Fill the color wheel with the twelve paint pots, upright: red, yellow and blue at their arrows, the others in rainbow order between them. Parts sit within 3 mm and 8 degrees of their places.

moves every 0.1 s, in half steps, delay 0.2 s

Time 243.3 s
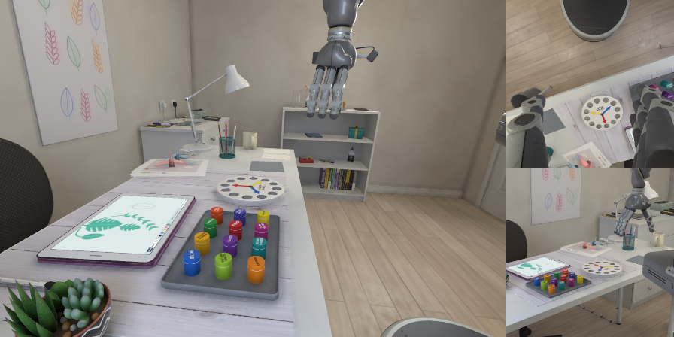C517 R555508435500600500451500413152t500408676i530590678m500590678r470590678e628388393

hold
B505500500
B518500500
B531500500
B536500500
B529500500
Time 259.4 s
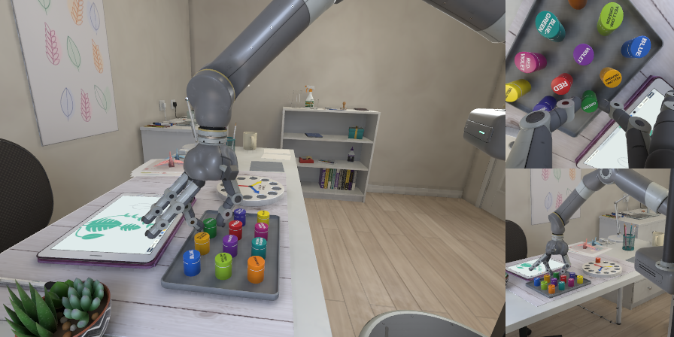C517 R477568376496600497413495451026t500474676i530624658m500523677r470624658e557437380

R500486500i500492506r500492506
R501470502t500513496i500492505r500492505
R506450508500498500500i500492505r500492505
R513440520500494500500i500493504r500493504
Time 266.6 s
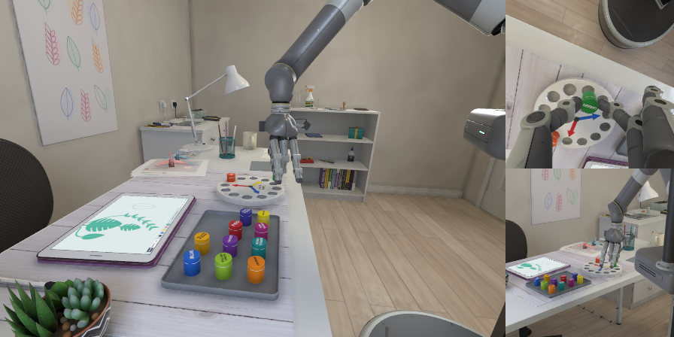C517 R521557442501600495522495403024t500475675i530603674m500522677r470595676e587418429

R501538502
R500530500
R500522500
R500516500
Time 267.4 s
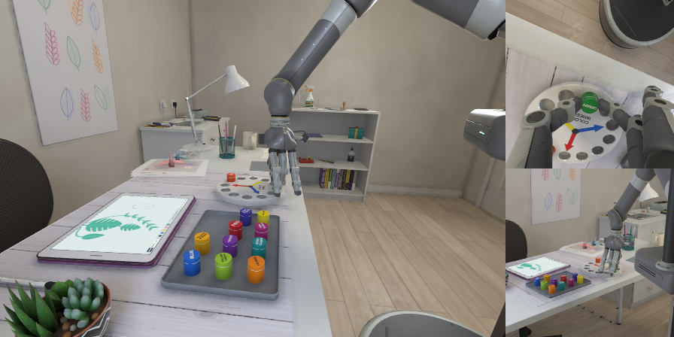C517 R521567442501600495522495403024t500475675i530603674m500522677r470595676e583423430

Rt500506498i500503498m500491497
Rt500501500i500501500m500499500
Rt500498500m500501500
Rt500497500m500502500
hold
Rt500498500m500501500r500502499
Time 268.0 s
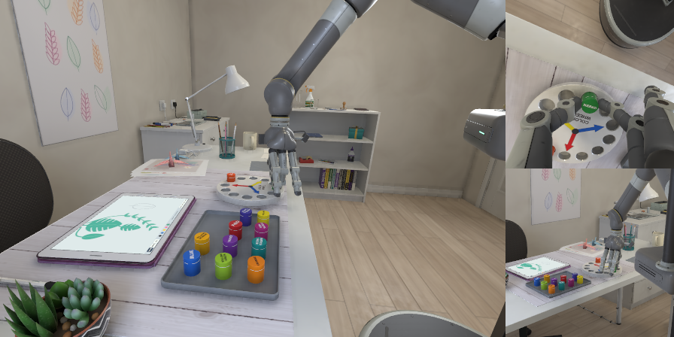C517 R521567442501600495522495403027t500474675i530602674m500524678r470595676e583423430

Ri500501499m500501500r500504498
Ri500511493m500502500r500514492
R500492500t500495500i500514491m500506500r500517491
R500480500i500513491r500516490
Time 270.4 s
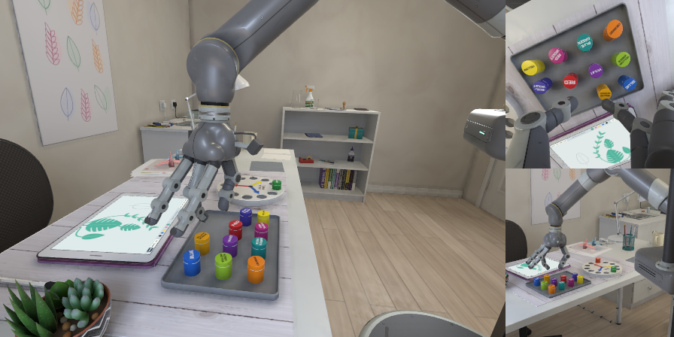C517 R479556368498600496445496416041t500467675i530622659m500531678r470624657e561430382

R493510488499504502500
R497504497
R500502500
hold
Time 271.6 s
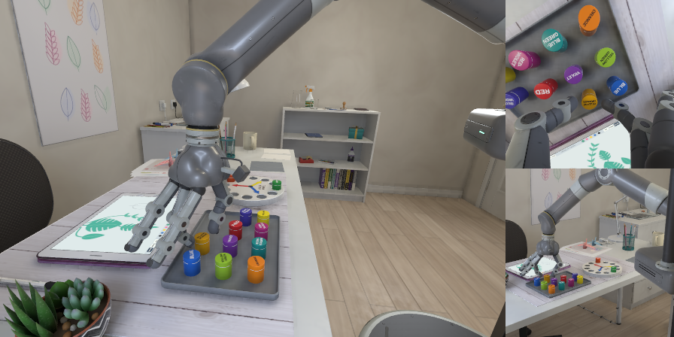C517 R476566361497600496440495420041t500467675i530622659m500531678r470624657e557439377

R500500500t500499500i500504497m500501500r500500499
Rt500503501m500498501
Rt500503501m500497501
Rr500504496
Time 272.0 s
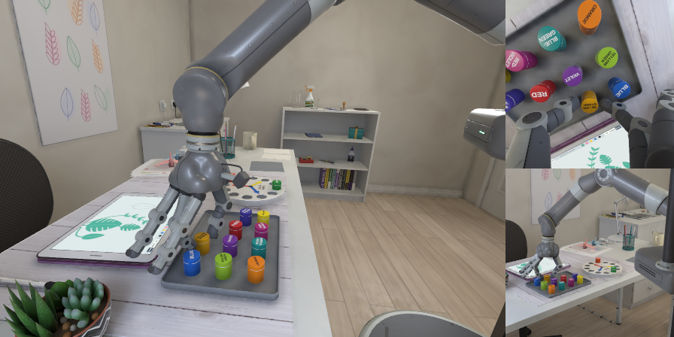C517 R476568361497600496440495420034t500470675i530621660m500527677r470622659e556440377

Rt500505500m500495500
Rt500503499m500497499r500505496
Rt500507498i500496504m500490497r500502498
Rt500511496i500493506m500483494r500498501
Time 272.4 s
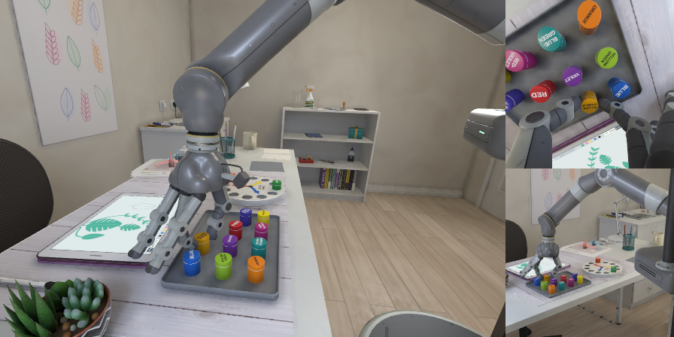C517 R476568361497600496440495420028t500473676i530625657m500524678r470620661e556440377

Rt500513495i500493506m500480492r500494505
R500498500i500492506m500481493r500493505
R500486500t500513496i500492506m500481493r500495503
R499470502i500492506r500496503
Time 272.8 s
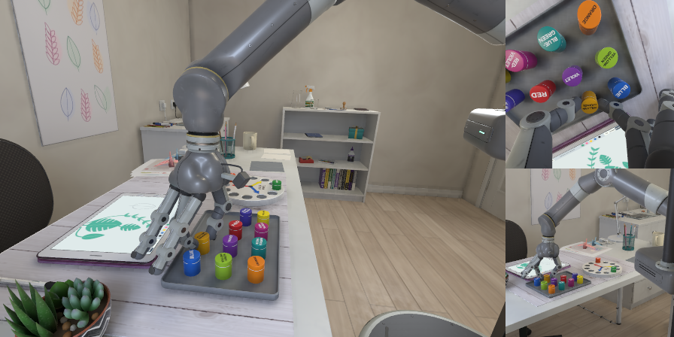C517 R476568361497600496440495420024t500475675i530618662m500522677r470614666e556440377

R502452507500498500500i500492505r500493504
R508442518498494499500i500492505r500493504
R512446549498492499500i500493504r500496502
R519460579501490498500i500492504r500495503
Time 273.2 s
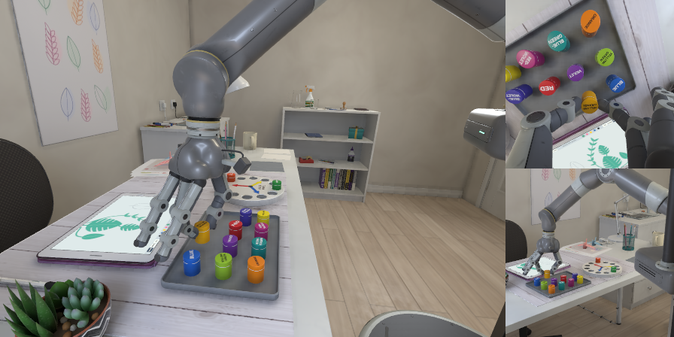C517 R476560362497600496441495419024t500475675i530608669m500522677r470607671e558436377

R523480595501490498500r500494503
R524492597500490500500i500494503r500495503
R524496599500490500500i500494503
R524498597501490498500r500497501
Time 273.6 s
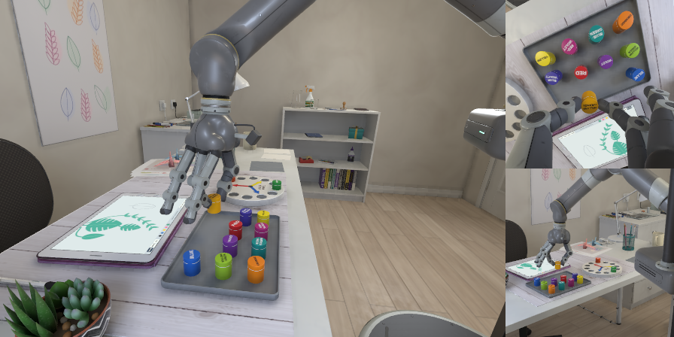C517 R480553380497600496448495415024t500475675i530600674m500522677r470600674e562428387

R522500599501490498500r500499500
R522500599500490500500
R524500599500490500500r500498501
R524500597500490500500
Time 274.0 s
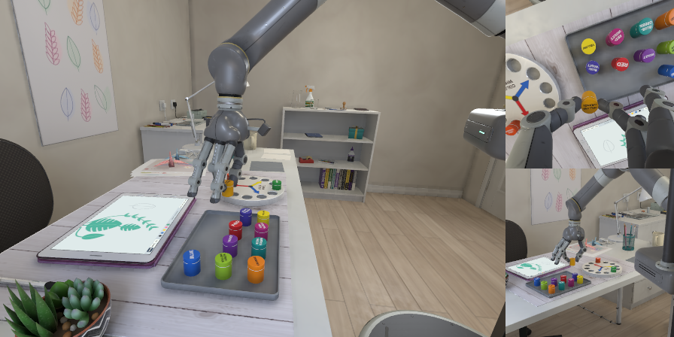C517 R485553401498600495455495411024t500475675i530595676m500522677r470598675e566425399

R524502597500490500500
R524500597500490500500
R524500599500488500500
R524500597501488498500
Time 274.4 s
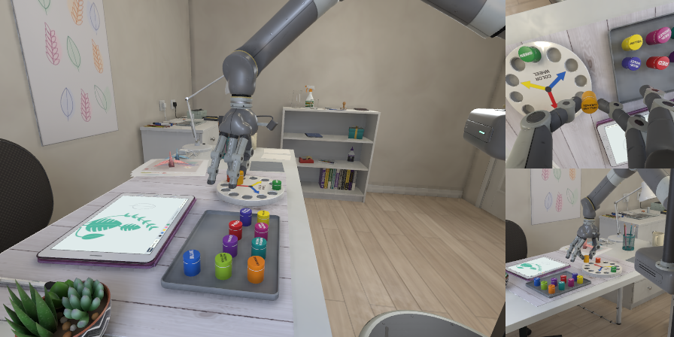C517 R491553423498600495462494408024t500475675i530595676m500522677r470596676e570425411

R524500597502490499500
R522500597502490501500
R522504590500490500500
R520508584500492500500
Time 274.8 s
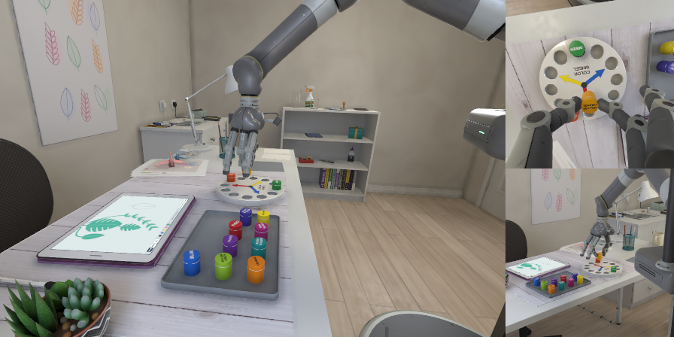C517 R497553445499600495471495405024t500475675i530595676m500522677r470596676e574427422

R515512568500494500500
R512514551500494500500
R508512533
R505510520
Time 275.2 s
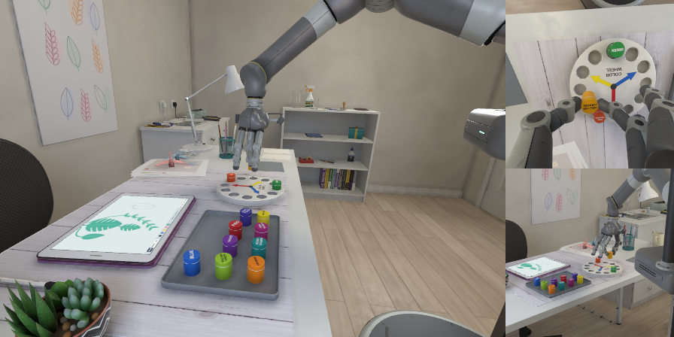C517 R501555462499600494477494403024t500475675i530595676m500522677r470596676e577432432

R502506509502500501500
hold
R500502500
hold
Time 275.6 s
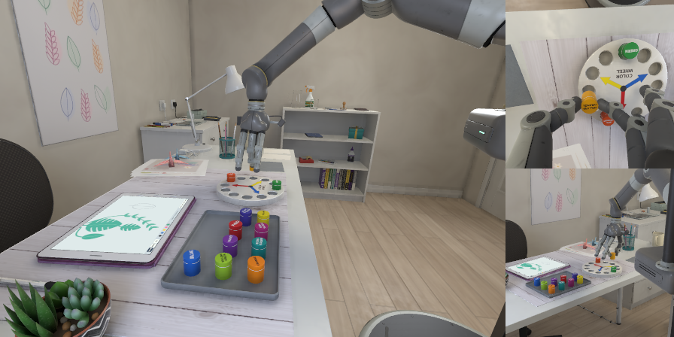C517 R502557466499600495478495403024t500475675i530595676m500522677r470596676e578435434

hold
hold
R501518498
R501536498
R501540498
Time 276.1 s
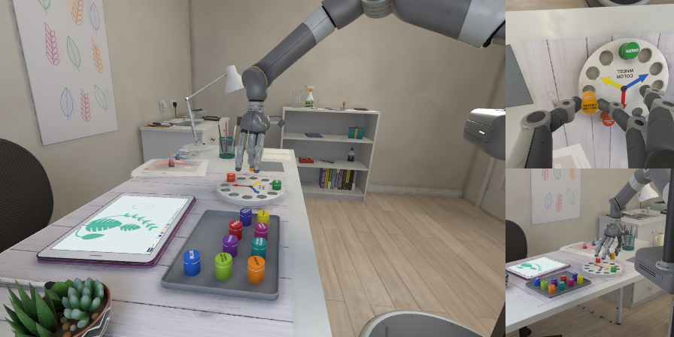C517 R502557466499600495478495403024t500475675i530595676m500522677r470596676e578435434

R500530500
R502522501
R500514500
R500508500
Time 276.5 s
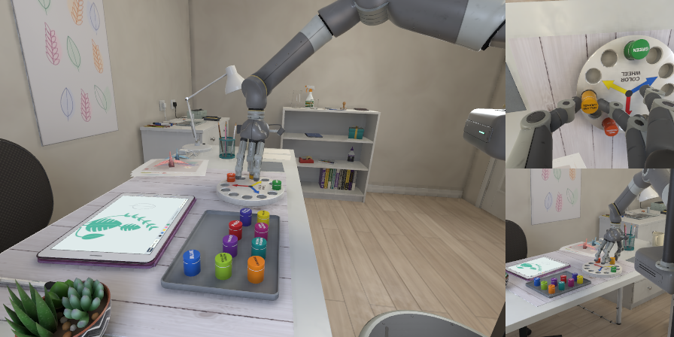C517 R502565466499600495478495403024t500475675i530595676m500522677r470596676e576439435

hold
hold
hold
Rt500506498m500490497
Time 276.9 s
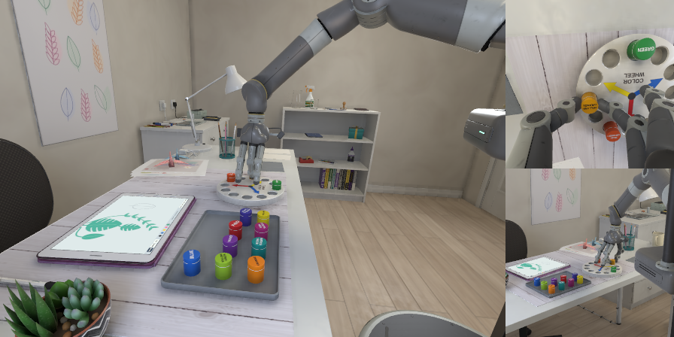C517 R502567466499600495478495403024t500475675i530595676m500522677r470596676e575440435

Rt500499500m500499500
Rt500498500m500501500
Rt500497500m500503500
hold
Rt500498500
Ri500507497m500502500r500507497
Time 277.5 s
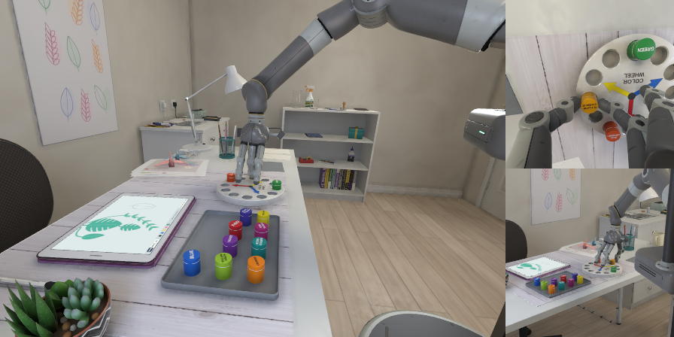C517 R502567466499600495478495403029t500472676i530595676m500525678r470596676e576440436

Ri500517491m500502500r500517490
R500492500t500495500i500522486m500506500r500521487
R500480500i500519487r500518487
R498464493500498500500i500512491r500514490e504474485
R495448480i500509493r500508493
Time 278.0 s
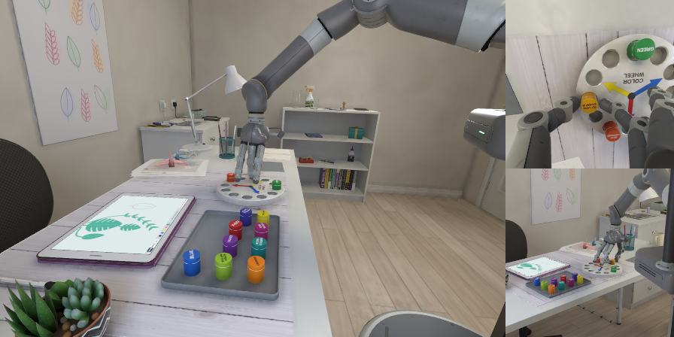C517 R502566466499600495478495403034t500470676i530609669m500528678r470609669e576440435

R491450454500498500500r500505495
R486466428500496500500r500503497
R478482408500494500500i500501499
R477492399
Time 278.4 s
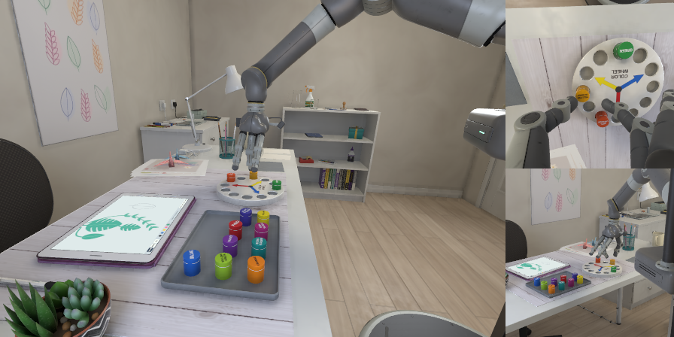C517 R501557461499600495479495402042t500466676i530623658m500531678r470622659e577433431

R477498399498496499500
R478498401498494499500i500502498
R478500401500494500500
R478500401500494500500
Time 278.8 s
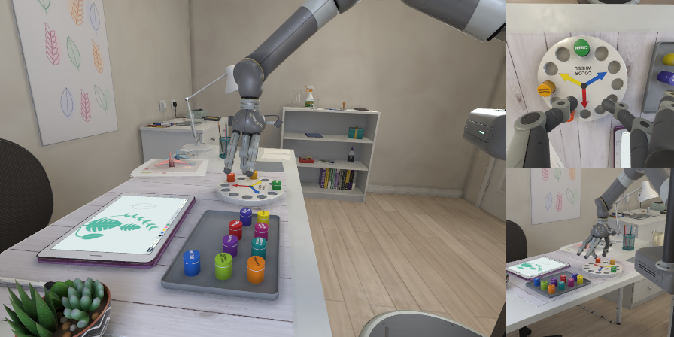C517 R496554439499600495483495402042t500466676i530623659m500532678r470624657e574427422

R479500399
R478500401500496500500
R478498401500494500500
R477498399500494500500
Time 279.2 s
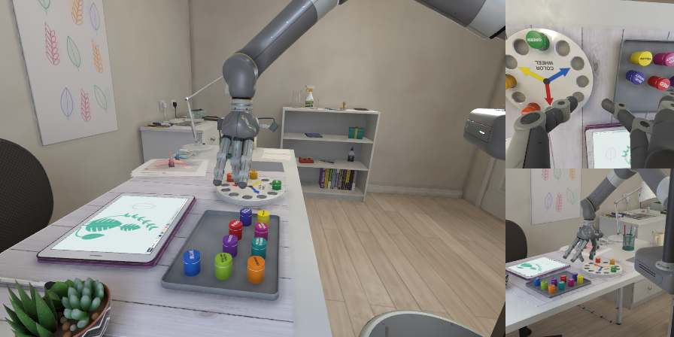C517 R491554417499600495486495401042t500466676i530623659m500532678r470625657e570426412

R477500399498496499500
R478500401498496499500
R478500401500494500500
R478500401500494500500
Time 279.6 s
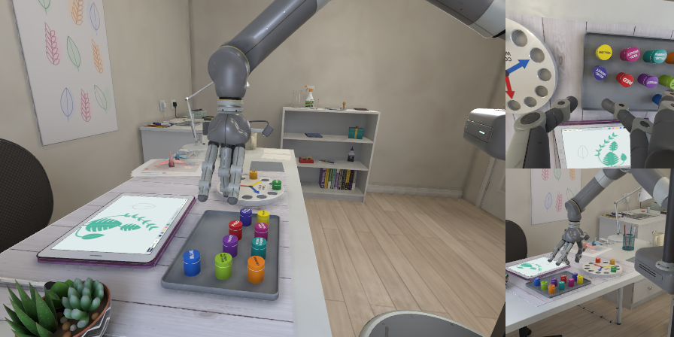C517 R485554395500600495490495401042t500466676i530623659m500532678r470625657e565427401

R478500401500494500500
R478502401
R479504406499496502500
R479508412499494502500
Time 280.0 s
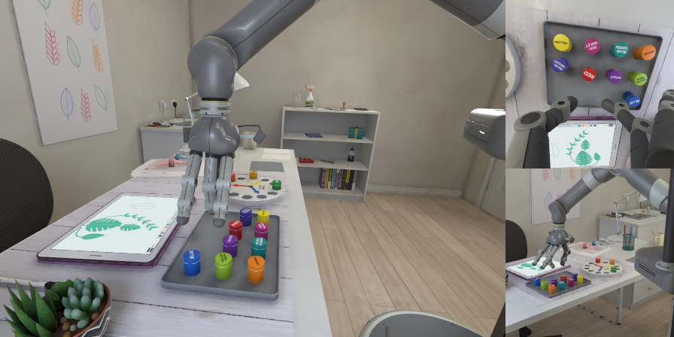C517 R480554372500600495495495400042t500466676i530623659m500532678r470625657e561431389

R484514426
R486518441500498500500
R490516458
R494512474498498501500
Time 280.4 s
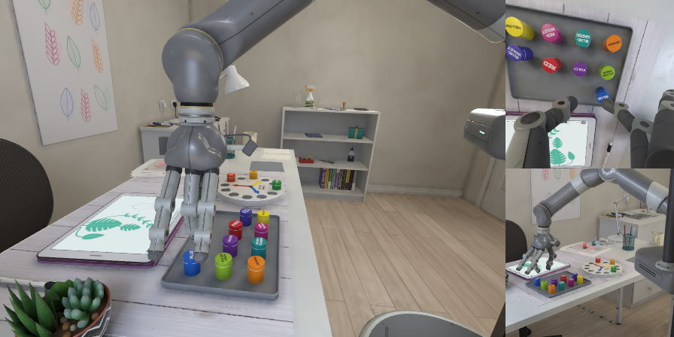C517 R476556353500600495498495400042t500466676i530623659m500532678r470625657e558436379

R497508487
R499506496
R500504500500500500500
hold
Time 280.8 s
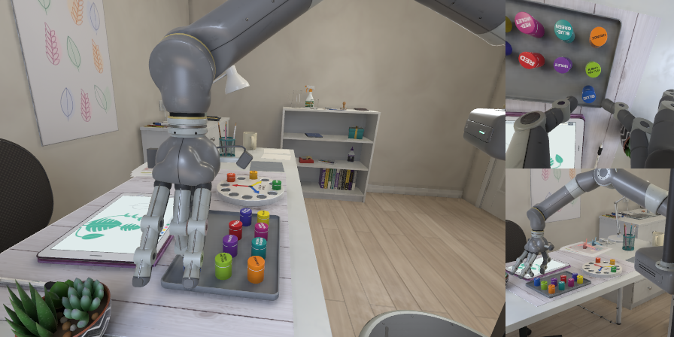C517 R474559346500600495499495400042t500466676i530623659m500532678r470625657e556441375

hold
R502512501
R502526501
R499532502
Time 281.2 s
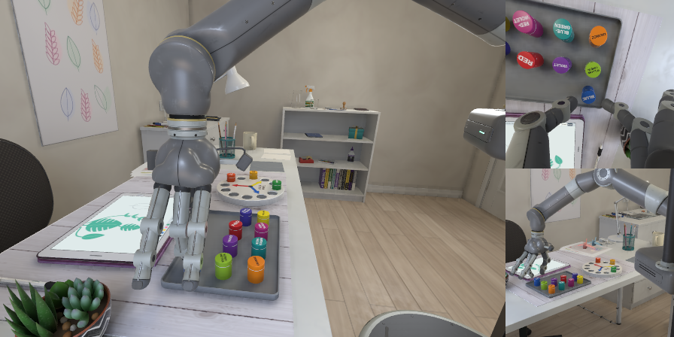C517 R474560346500600495499495400042t500466676i530623659m500532678r470625657e556441375

R498528501t500502500i500502498m500497500
R502522501t500503499i500501499m500495499r500499501
R502514501t500502500i500502498m500498500r500500501
Rt500504499i500501499m500494498r500499502
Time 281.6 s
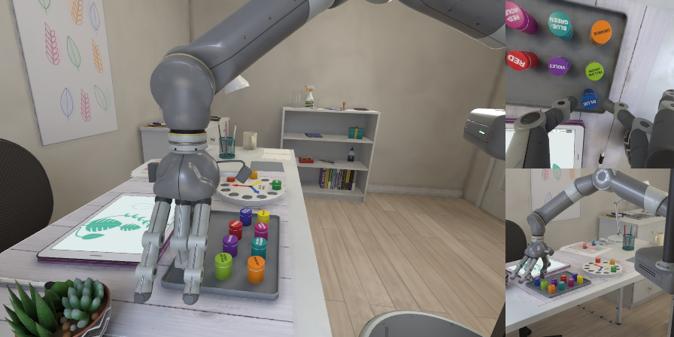C517 R474566346500600495499495400042t500466676i530623659m500531678r470625657e554445375

R500500500t500501501i500503497m500501501r500501500
Rt500502500i500502498m500495499r500498502
Rt500501501i500503497m500499501r500500499
Rt500504500m500496500
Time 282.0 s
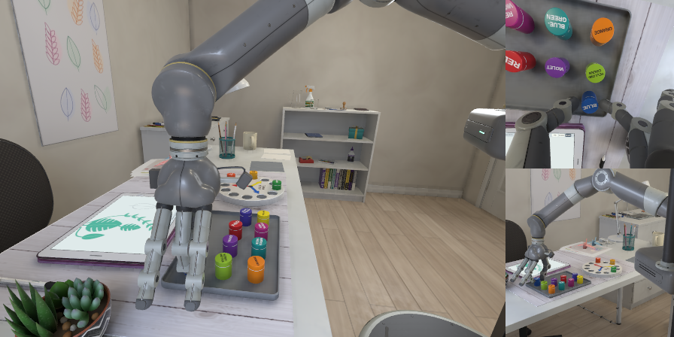C517 R474568346500600495499495400034t500469675i530621660m500527677r470624657e554446375

Rt500504500m500497501r500501499
Rt500505500m500497500
Rt500501500m500499500
Rt500505498i500502498m500491497r500501499
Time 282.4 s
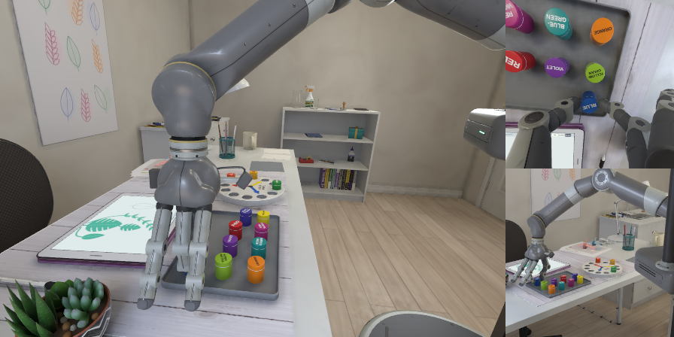C517 R474568346500600495499495400028t500472676i530621661m500524678r470621660e554446375

Rt500510496i500498502m500484494r500496503
R500498500t500512496i500494505m500481493r500492506
R500486500i500493506r500492507
R499472502t500512496i500492506m500481493r500494504
